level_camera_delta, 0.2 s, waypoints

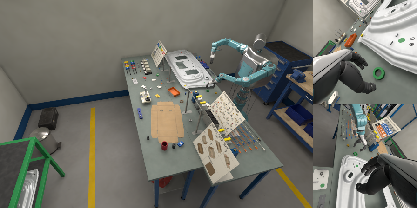R 756 1218 2120, 1 100 0, -41 1 -91, 35, tips 15 22 124, 24 72 125, 6 72 125. L 699 1394 1780, 0 100 1, 100 0 -4, 56, tips 15 -12 124, 24 -82 125, 7 -83 125. Base. Camera 1466, 0 69 73, 100 0 0

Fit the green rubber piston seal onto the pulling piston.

R500500500500500500499t500501500i500499500m500500500 L488509515500496500499t500500500i500500500m500500500 B500500500
